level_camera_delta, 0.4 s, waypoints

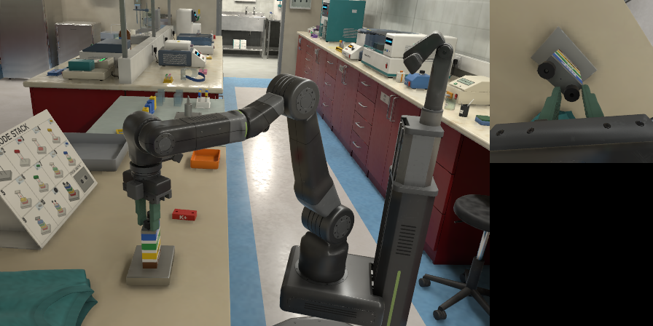R -202 517 906, 0 100 0, 81 0 -59, 32. Base. Camera 664, 2 37 93, 100 -4 0

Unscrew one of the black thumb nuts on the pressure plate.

R500500500500498500487 B500500500
